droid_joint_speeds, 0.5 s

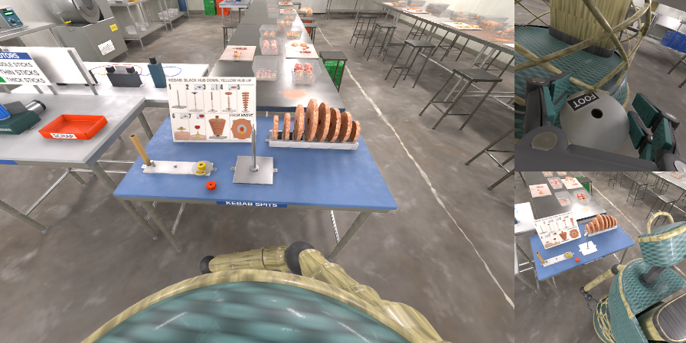R joints 40 -7 66 60 115 93 -125, 197 211 265, -91 -26 -31, -28 96 0, 90. Torso joints 467. Base. Head 6 47. Camera 130 9 1315, 68 7 -73, 11 -99 0

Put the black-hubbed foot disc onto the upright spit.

[0.01, -0.07, 0.02, -0.12, 0.02, 0.06, -0.04, 0.24, 0.000, 0.000, 0.000, 0.000, 0.00, 0.00]
